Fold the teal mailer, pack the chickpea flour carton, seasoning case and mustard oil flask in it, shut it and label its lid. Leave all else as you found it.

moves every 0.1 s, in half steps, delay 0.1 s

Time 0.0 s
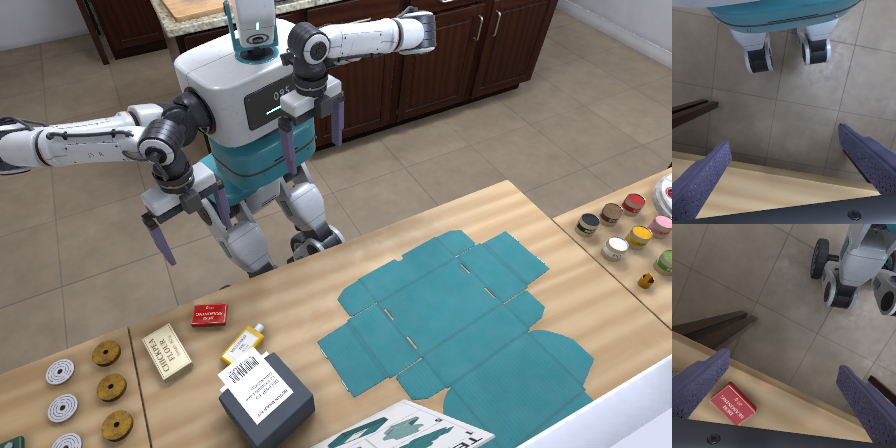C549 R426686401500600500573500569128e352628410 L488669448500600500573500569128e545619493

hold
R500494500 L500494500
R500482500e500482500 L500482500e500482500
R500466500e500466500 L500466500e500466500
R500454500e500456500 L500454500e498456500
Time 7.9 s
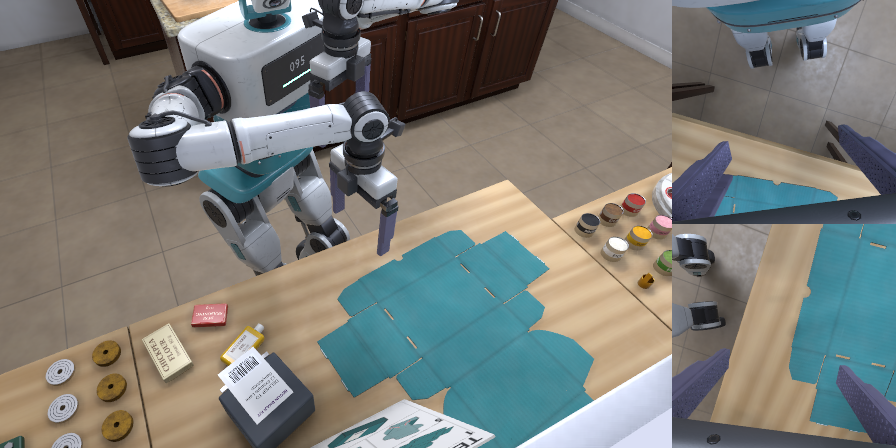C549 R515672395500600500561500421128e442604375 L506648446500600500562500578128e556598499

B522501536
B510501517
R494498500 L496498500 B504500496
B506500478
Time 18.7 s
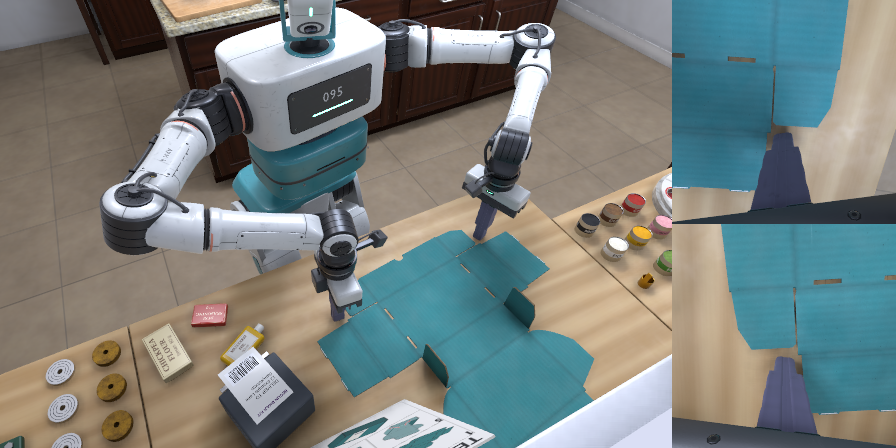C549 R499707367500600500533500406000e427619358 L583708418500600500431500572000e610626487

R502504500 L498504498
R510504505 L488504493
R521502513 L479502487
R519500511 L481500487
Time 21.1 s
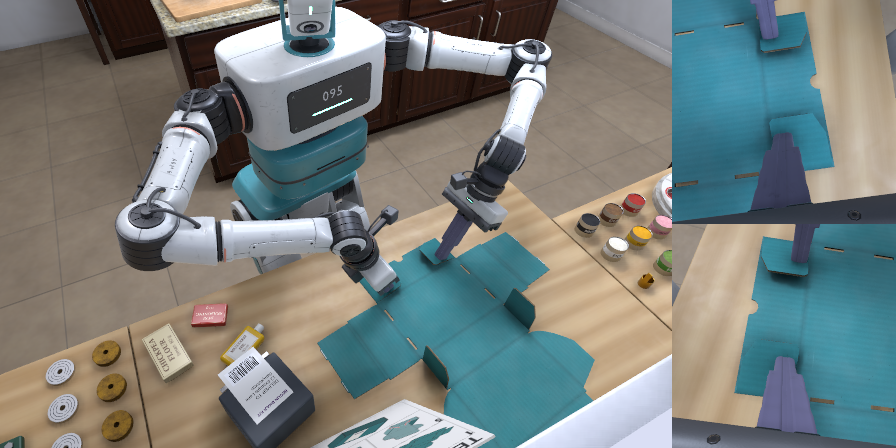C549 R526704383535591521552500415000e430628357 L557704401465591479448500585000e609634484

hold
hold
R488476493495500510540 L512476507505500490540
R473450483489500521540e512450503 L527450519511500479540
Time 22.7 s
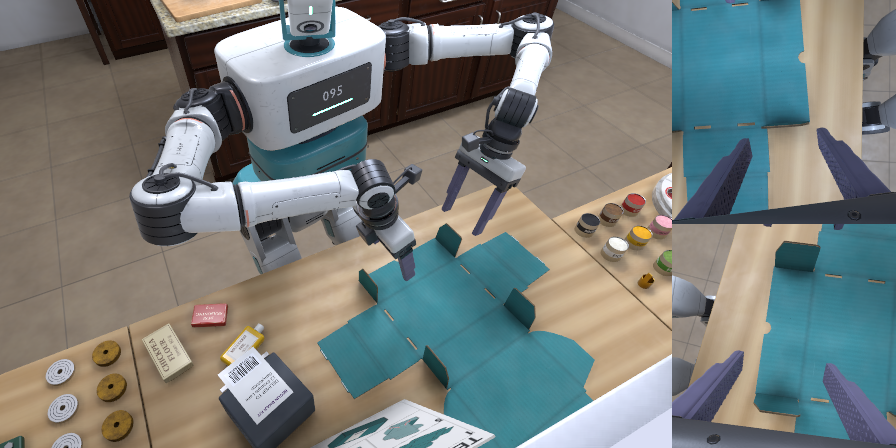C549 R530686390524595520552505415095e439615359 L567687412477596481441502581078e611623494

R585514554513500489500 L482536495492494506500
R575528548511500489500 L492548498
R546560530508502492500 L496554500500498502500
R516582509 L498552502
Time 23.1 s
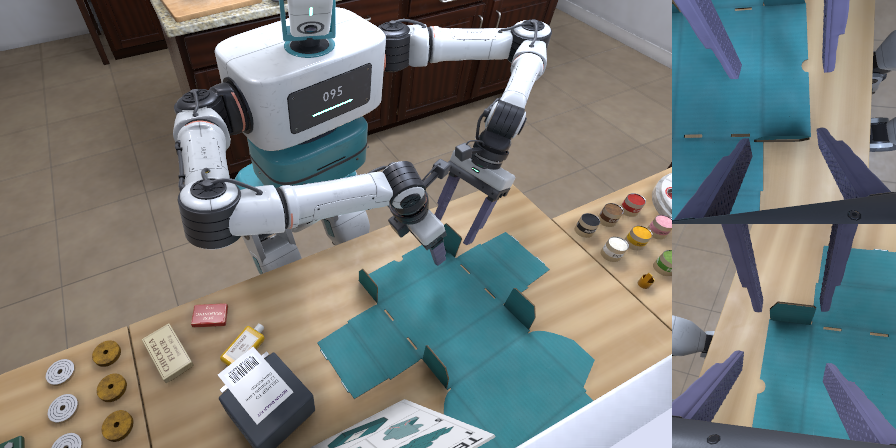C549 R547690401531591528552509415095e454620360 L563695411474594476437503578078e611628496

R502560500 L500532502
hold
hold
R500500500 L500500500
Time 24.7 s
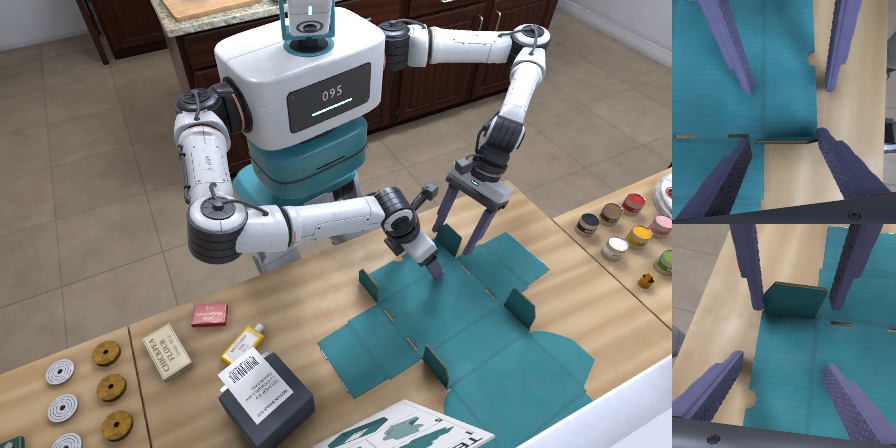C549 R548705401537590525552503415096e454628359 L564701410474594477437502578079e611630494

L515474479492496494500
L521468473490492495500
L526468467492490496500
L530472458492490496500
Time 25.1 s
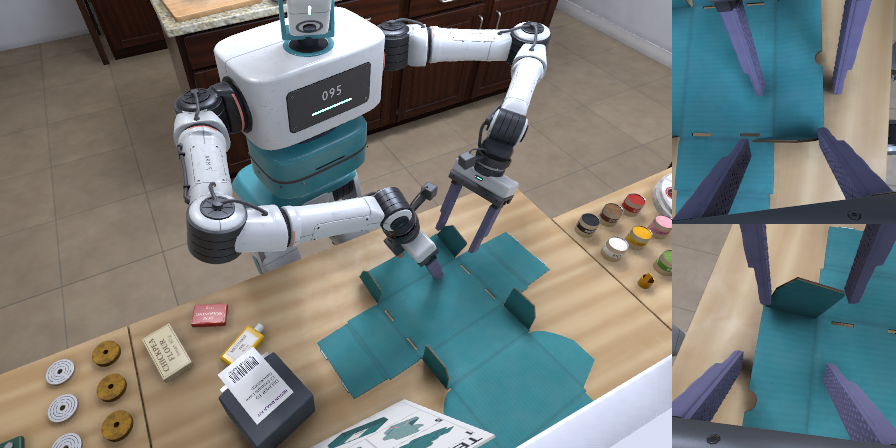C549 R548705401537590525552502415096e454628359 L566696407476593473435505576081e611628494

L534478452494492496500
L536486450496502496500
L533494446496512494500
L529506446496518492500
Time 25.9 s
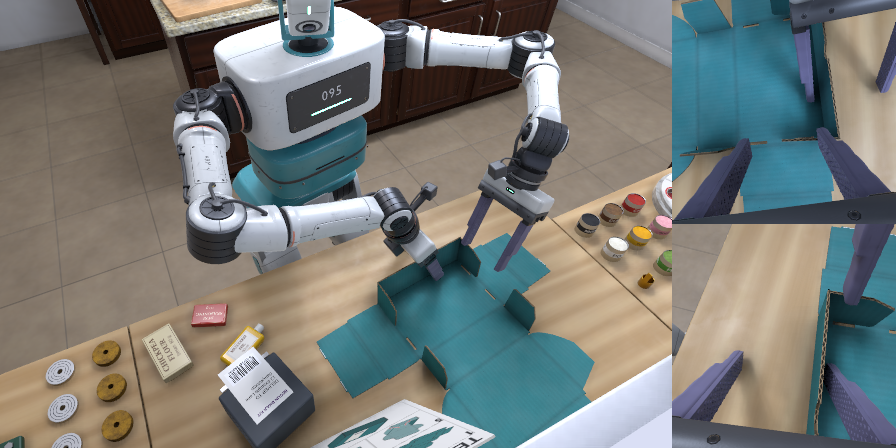C549 R548705401537590525552502415096e454628359 L575689389474593474446508584078e608627480

L512534491510502501500
L512532493506500498500
hold
hold
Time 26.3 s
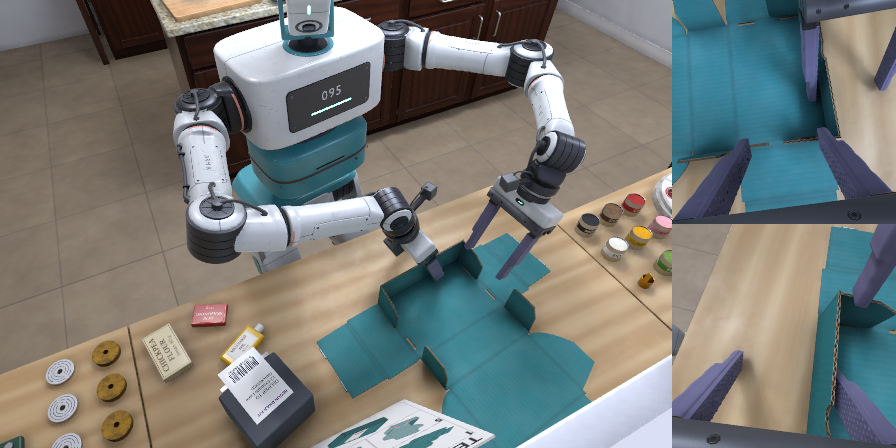C549 R548705401537590525553502415097e454628359 L575690387469593483448499586080e606628473

hold
R494510504
R504492494511502513500
R520484469
R539482444
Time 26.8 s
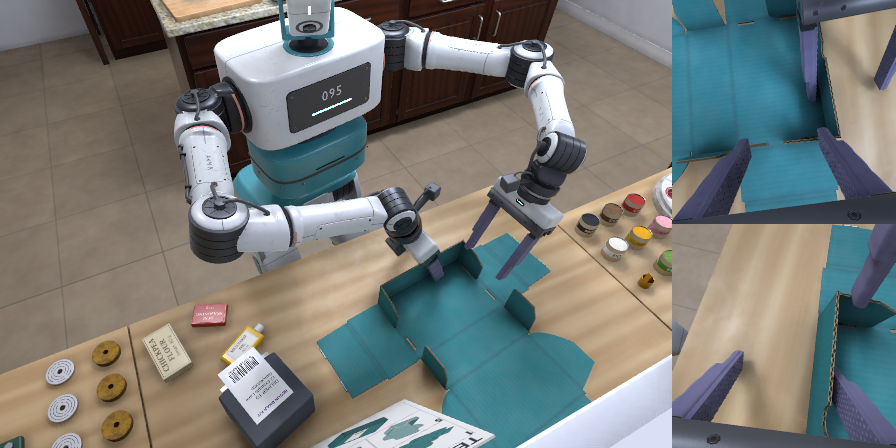C549 R548705401534590527552506415095e455628360 L575690387469593483448498586080e606628473

R543492434e526504509
R539502434 Le502498508
R528514453
R515524473502502500500
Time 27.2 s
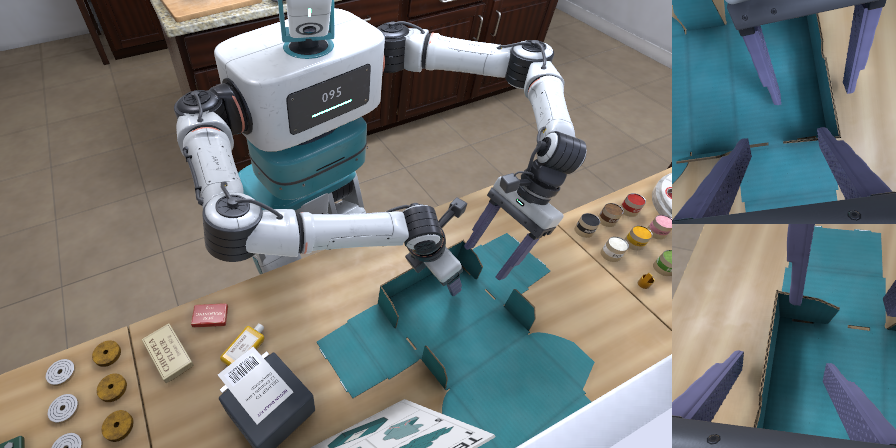C549 R556702388532590529552509415095e461630361 L575690387469593483448498586080e606628473

R503530490504502502500
R498528494 L512522493
R496530496502500504500 L509502490496500494500
L513482481498502496500
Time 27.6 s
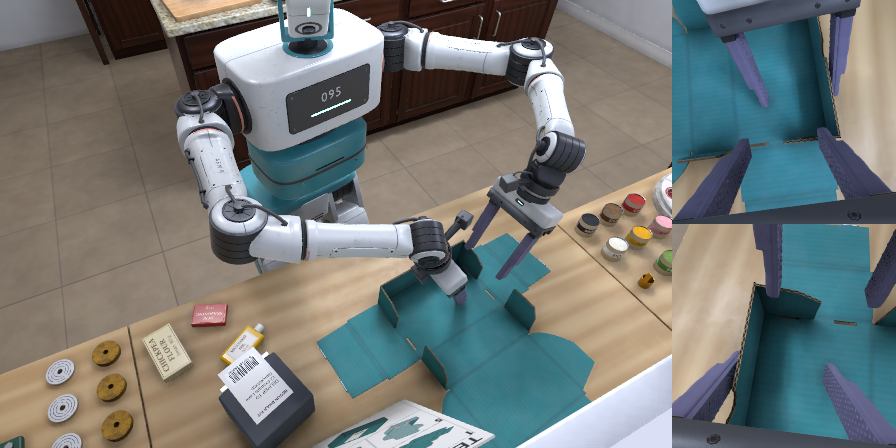C549 R557704385533590530551510415094e462632362 L575690387469594483448499585080e606627473

L528476457496508496500
L543482438494514496500
L552494427494516494500
L554504427494516494500
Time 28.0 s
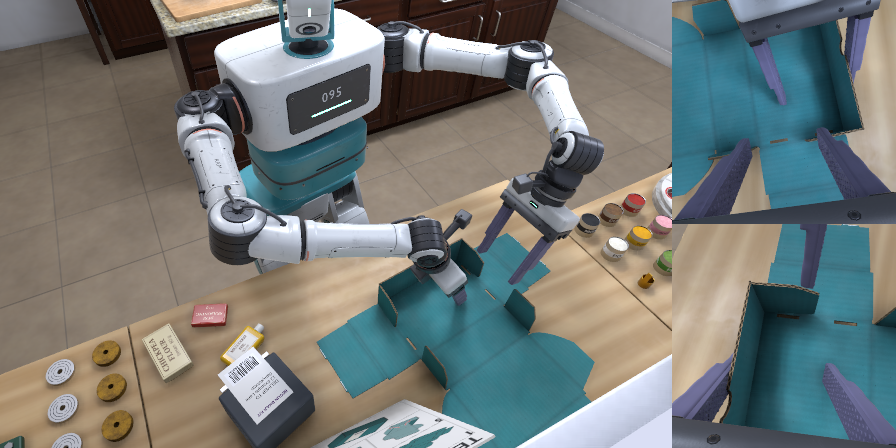C549 R557705385533590529551509415094e461632361 L581686379470594482453502588078e602626466

L549524433494510496500
L539548444
L522572465502500500500
L511582483504500502500
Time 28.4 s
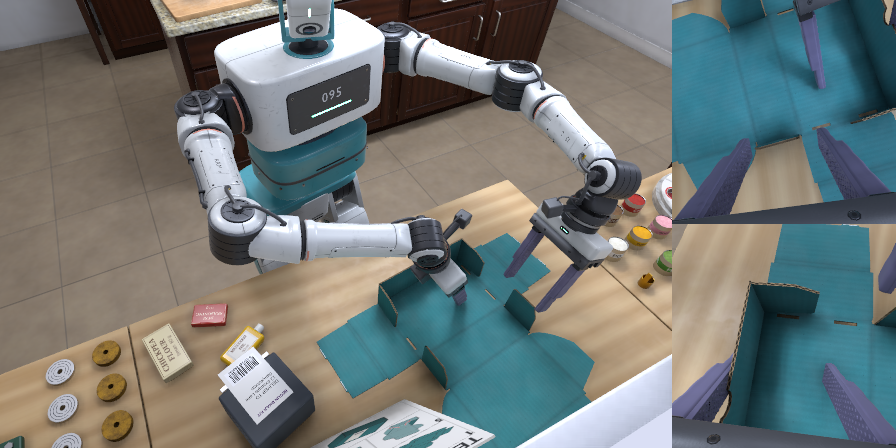C549 R557705385533590529551509415094e461632361 L590690366470594481460506592078e592629451

L506558494
hold
hold
hold
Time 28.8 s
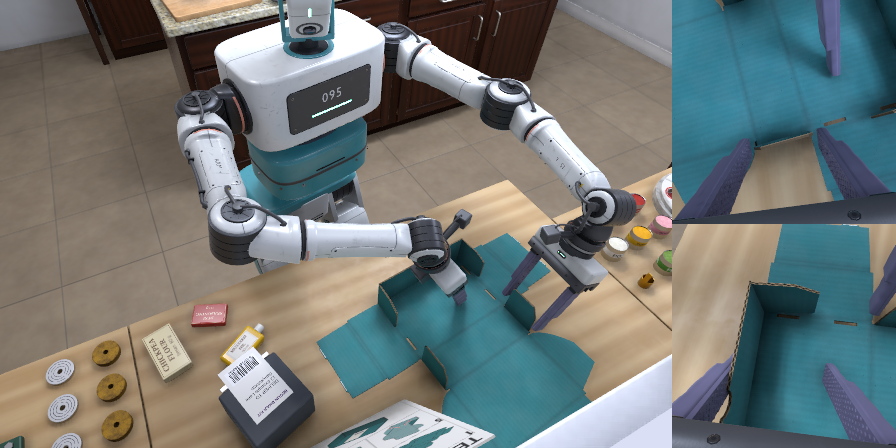C549 R557705385533590529551509415094e461632361 L591701364470594483460504592078e587635446

hold
hold
L504506496
L504508494
hold
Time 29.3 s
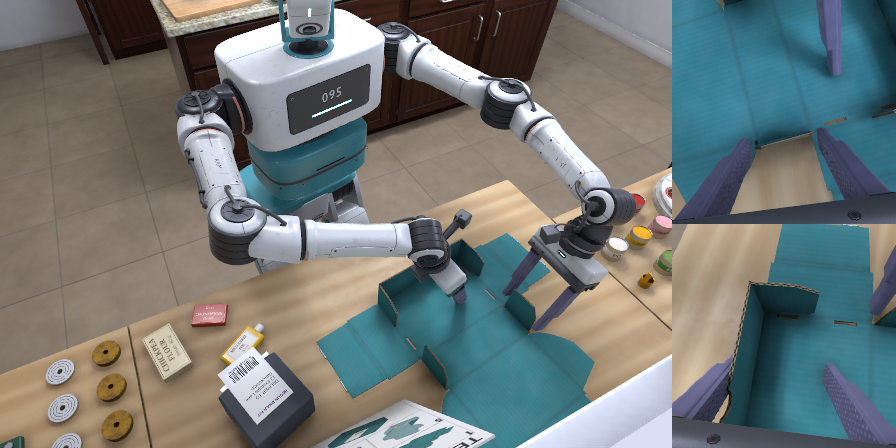C549 R557705385533590529551509415094e461632361 L592701364470594483460504592078e587635446

hold
L504504498
hold
L502502500504500502500
L497500510508500504500
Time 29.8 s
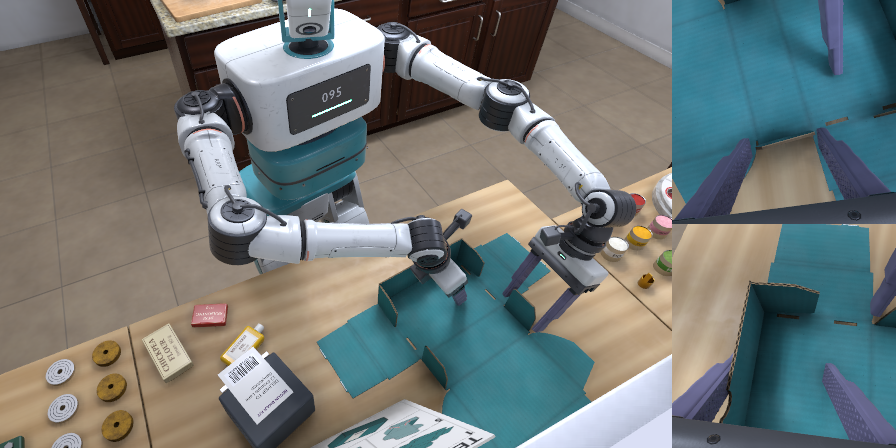C549 R557705385533590529551509415094e461632361 L592701364470594483460504592078e586635445

L489494517512500505500
L491484518510502505500
L491478518510504505500
L487474525508508508500
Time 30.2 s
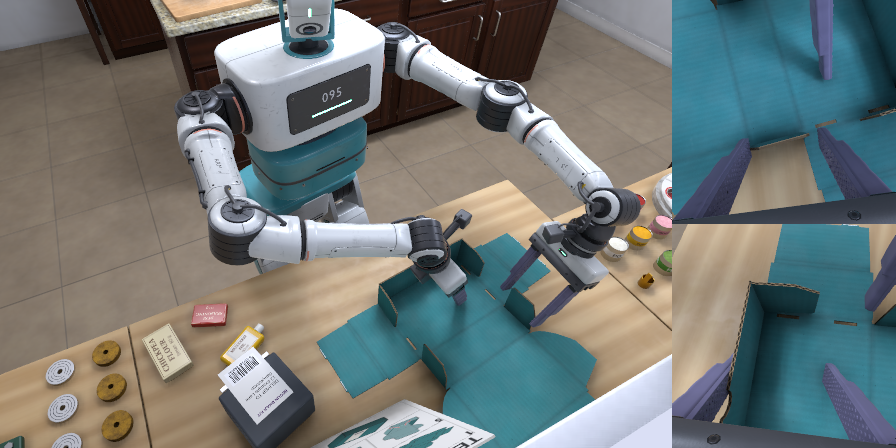C549 R557705385533590529551509415094e461632361 L590699367467594489460497592080e585634444

L483474529508510508500
L480478537506510506500
L476488543
L472496545508496502500
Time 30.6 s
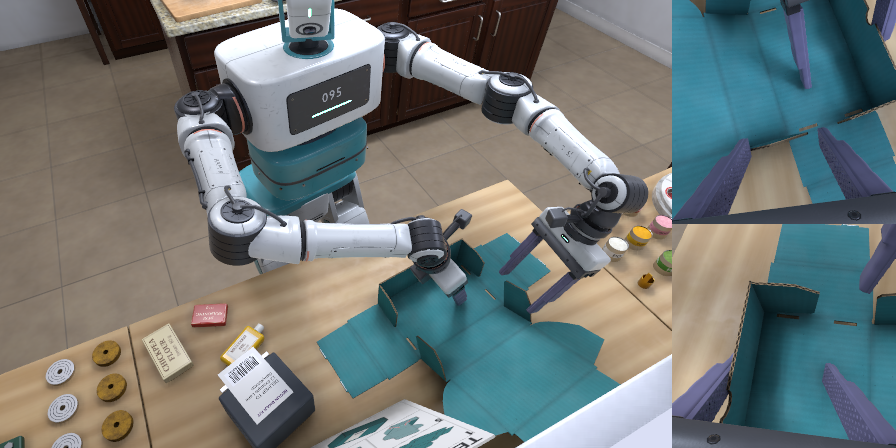C549 R557705385533590529551509415094e461632361 L588691371464593492465494593081e588631447

L466502546510486501500
L466512546510482501500e539494552
L468520546510482501500
L470528546508484502500
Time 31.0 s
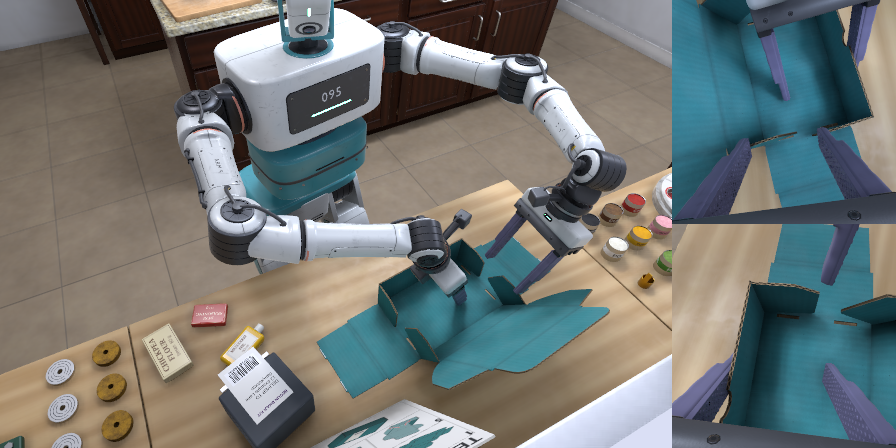C549 R557705385533590529551509415094e461632362 L582688379466593490457494590079e599628460

L476534539506488498500
L487536523504494492500
L496534508501498488500
L502530504504500492500
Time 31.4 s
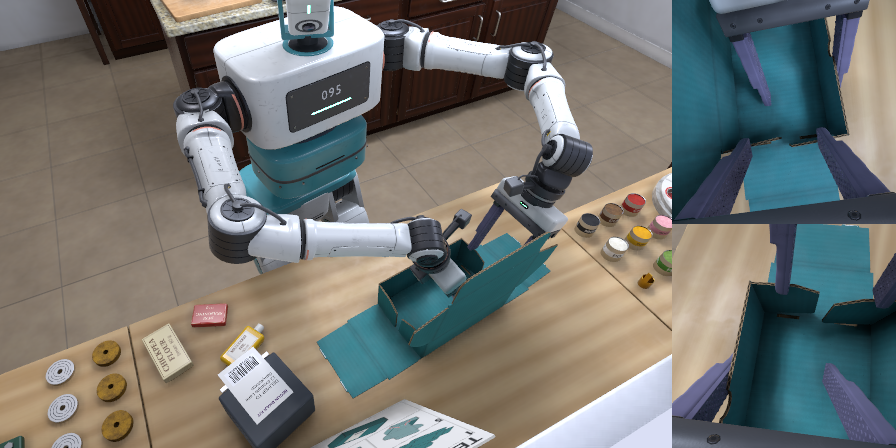C549 R557705385534590529551508415095e461632362 L576690386470594486449497586078e604628470

hold
hold
L500530504504500500495
L502532504
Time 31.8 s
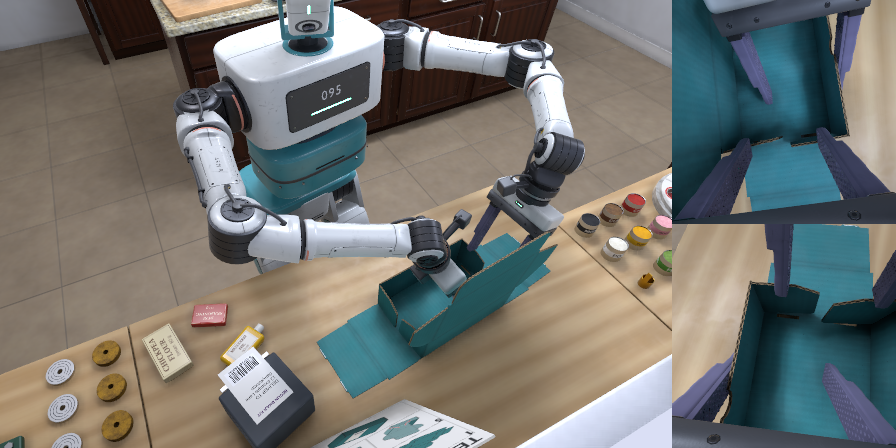C549 R557705385534590529551509415094e461632362 L576690386474595485448499586078e604627470

L502534504
R496524496
R492502496502500506500
R484472497500500504500
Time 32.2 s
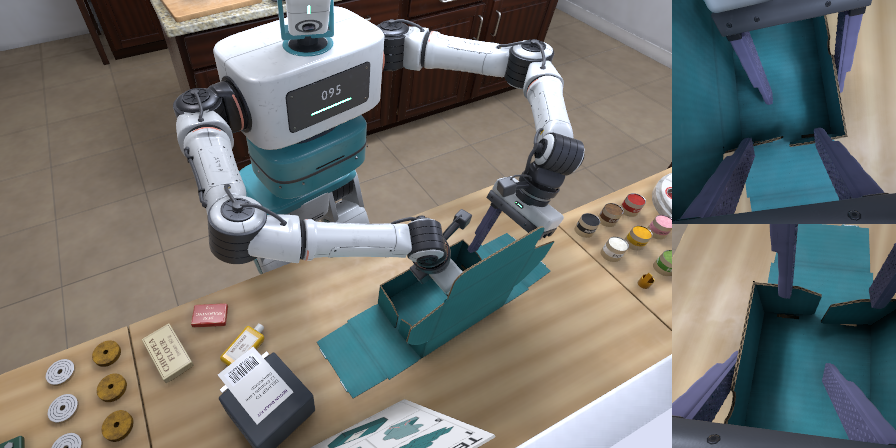C549 R557705385533590529552509415095e461632362 L576690386473595485448499586072e604627470

R468438496500502502500
R451418490498500500500
R437426475498500504500
R428442462496500506500
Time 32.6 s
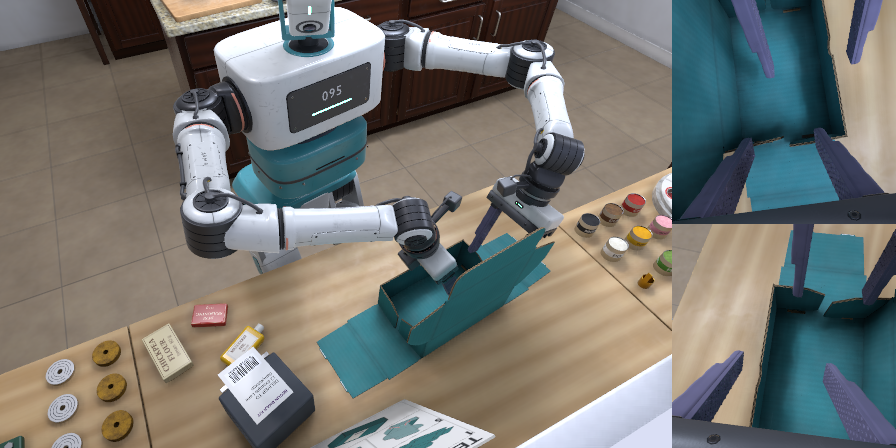C549 R548691383533590527551507414095e454625359 L576690386474595484448500586072e605627470

R421464448492498508500
R419484434489498513500
R418494428487500515500
R418496428487500513500
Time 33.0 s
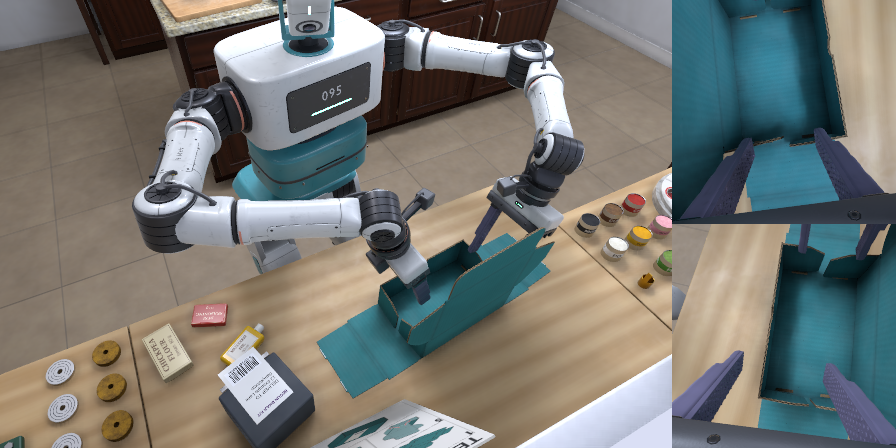C549 R531683371527594521551505414095e440619358 L576690386474595484448500586072e605627470

R420496428487498513500e448482505
R420498428487496513500
R420506432487490515500
R423516438485482515500
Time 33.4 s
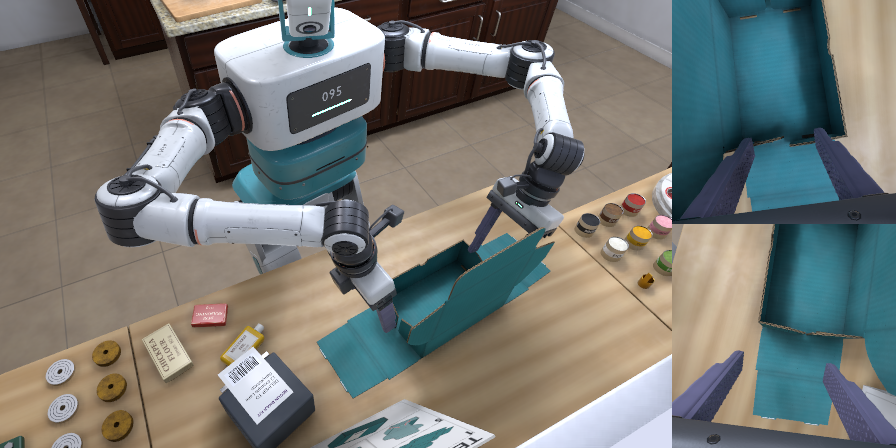C549 R513682356518598512553500415095e428616359 L576690386474595484448500586072e605627471

R437526451485476515500
R452530464487472515500
R473522481493480510500
R494510492
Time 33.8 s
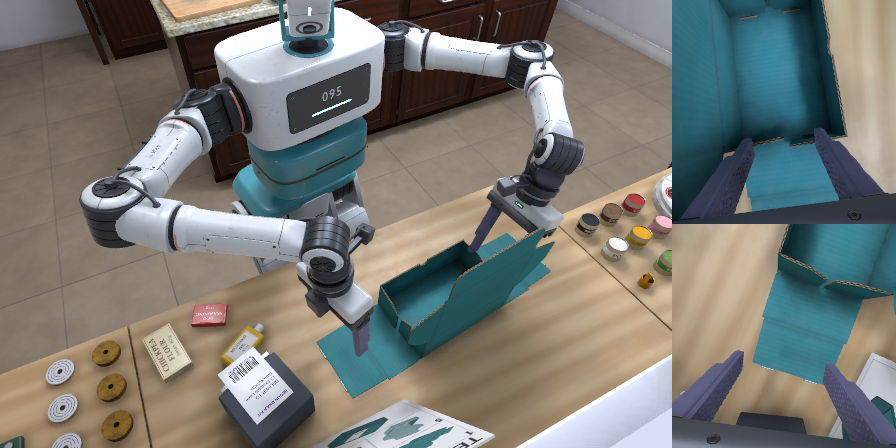C549 R499687347507600504567498426095e422617359 L576690386474595484448500586072e605627471

hold
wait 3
R504502498
hold
R504504498
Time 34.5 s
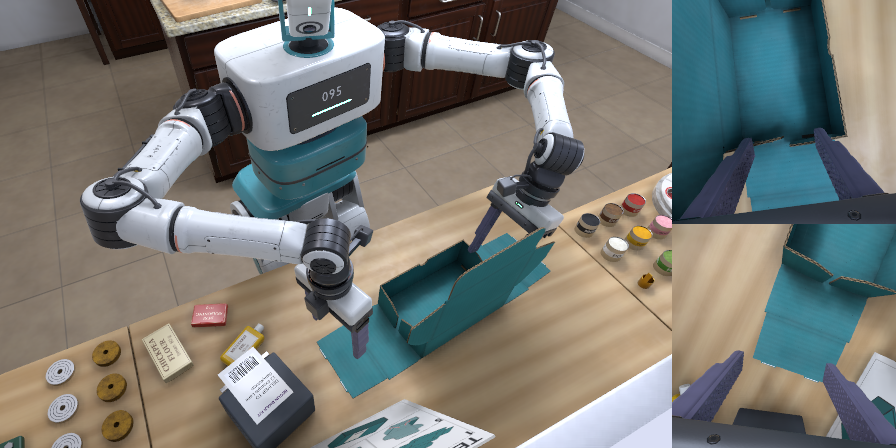C549 R499688347506600503568498427095e422618359 L576690386474595484448500586072e605627471

hold
hold
hold
R489516489498500502460
R475530481498500504460
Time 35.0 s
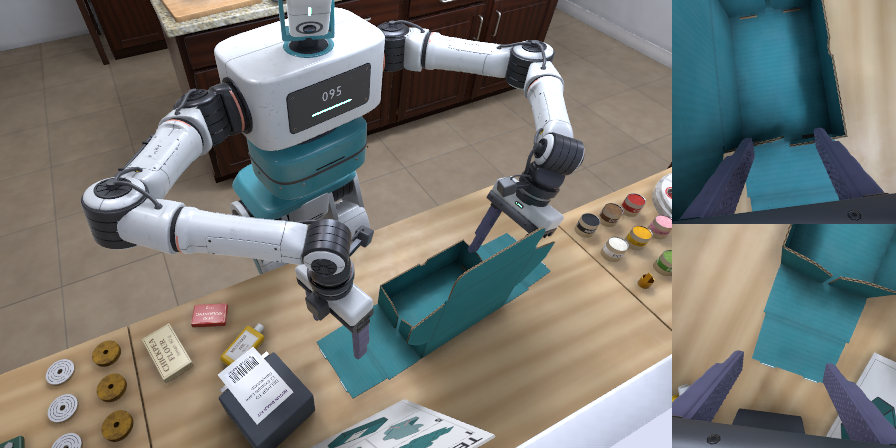C549 R499688347506600503568498427095e422618359 L576690386474595484448500586072e605627471

R469538478498500506460
R471538477496500506500
R473538479496500504460e490506501
R477536483498500504460
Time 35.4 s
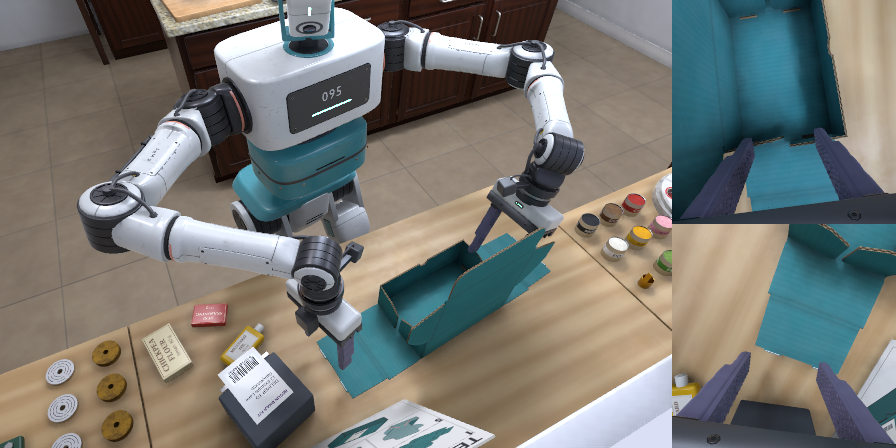C549 R493695343502600501568499427069e419621359 L576690386474595484448500586072e605627471

R483536487498500504460
R492538492498500502460
R498534496500500500460
R502530498
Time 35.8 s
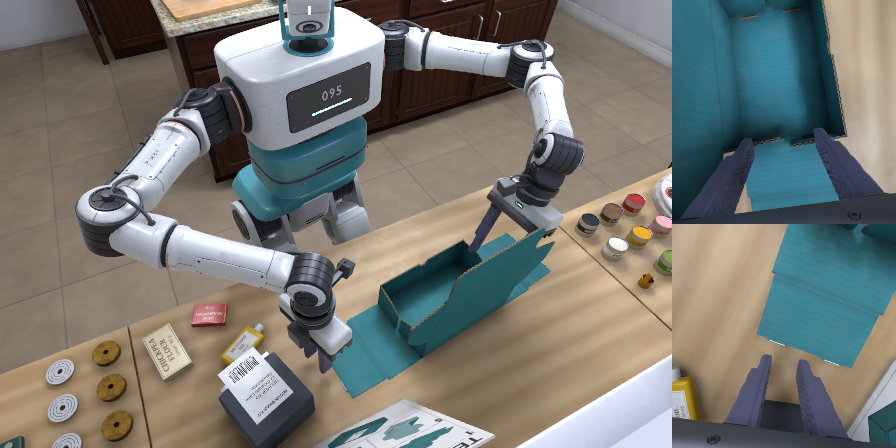C549 R489703340500600500568500427020e418623359 L576690386474595484448500586072e605627471

R504526500
R504518500
R504510498
R504506500
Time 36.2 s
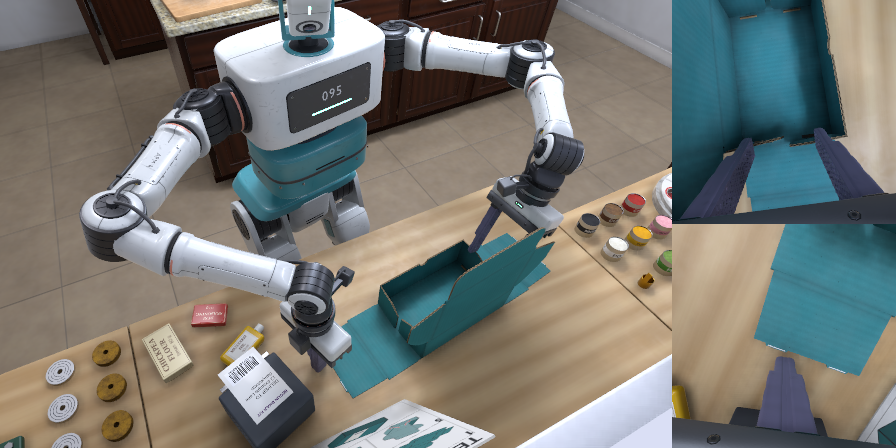C549 R489708340500600500568500427000e418625359 L576690386474595484448500586072e605627471

R512504505
R523504511
R520500509
R514496505
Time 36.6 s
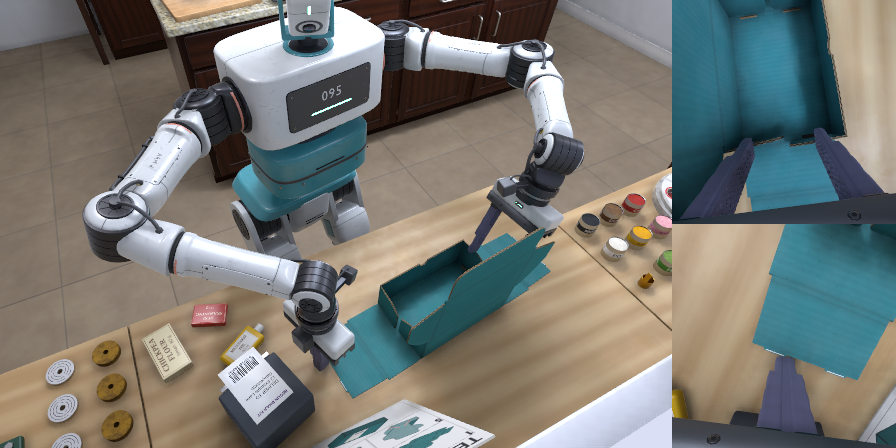C549 R491708341500600499568500427000e420625358 L576690386474595484448500586072e605627470

R514490505
R514486505
R514490505
hold
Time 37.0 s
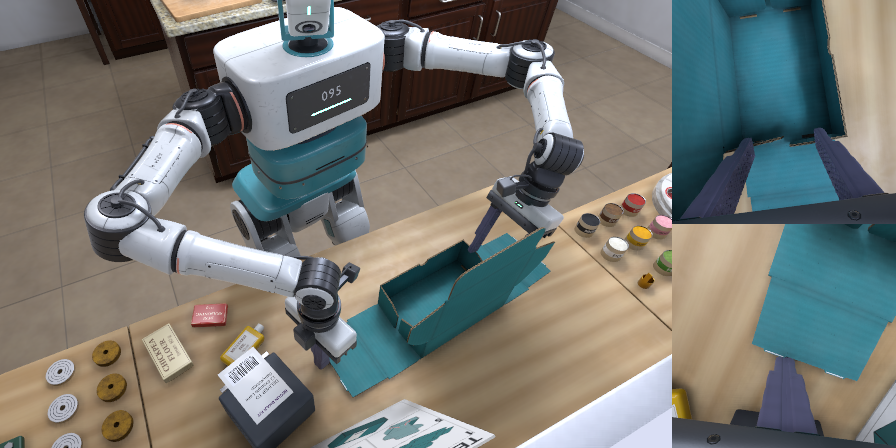C549 R491706341499600499568500427000e420624358 L576690386474595484448500586072e605627471

hold
R514488503
R516478505
R524466509504502492500
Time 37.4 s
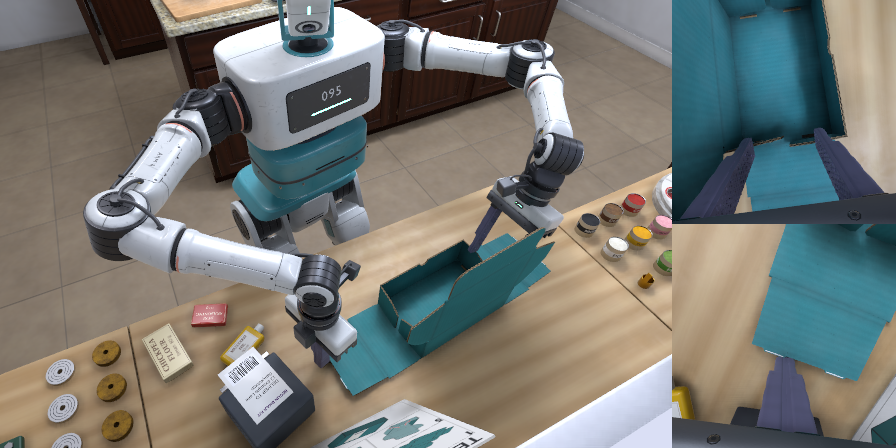C549 R491704341499600499568500427000e420623359 L576690386474595484448500586072e605627471

R531458514509506486500
R529462515515514479500
R529474515521520471500 L500532506
R533490516526520467500
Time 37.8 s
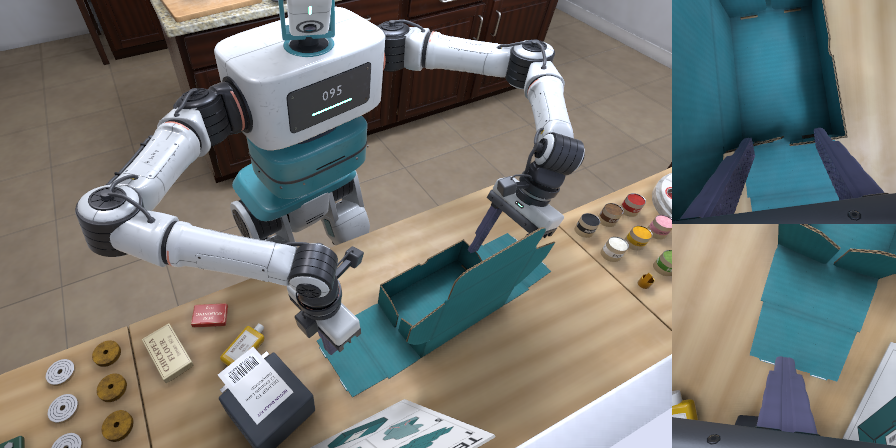C549 R497696345511599506562498422000e418622359 L576690386474595484448500586072e605627471

R537504520526518467500e464524508
R535520518525514471500e470524508
R529534515519506475500
R518548507509496482500
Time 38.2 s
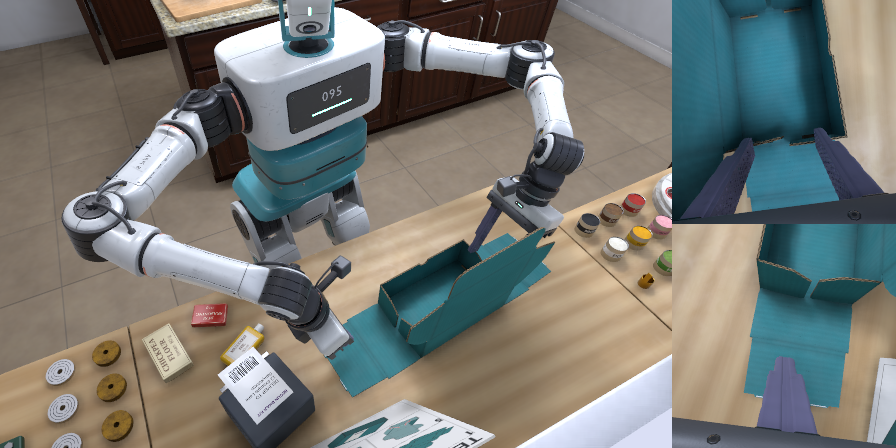C549 R503698349535591521552500415000e411627361 L576690386474595484448500586072e605627471

R510550503499488490500
R510534503490478495500
R512512505486472495500
R510498503488480501500
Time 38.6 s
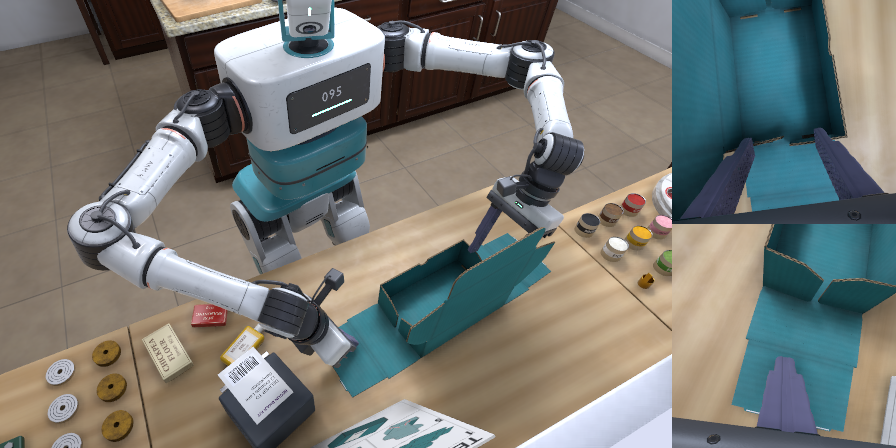C549 R506705350540589523562493422000e410632361 L576690386474595484448500586072e605627471

R508486502492494506500
R510470503493500514500
R514460505489498519500
R520456509483488521500
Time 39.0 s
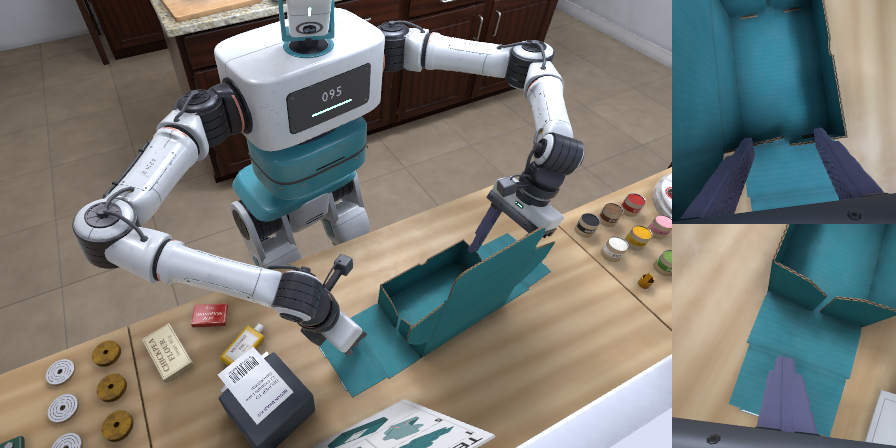C549 R508701351532593519567492426000e414630360 L576690386474595484448500586072e605627471

R525458513477476523500
R527464513477466523500
R527470513481460521500
R529478515483458519500e572468502
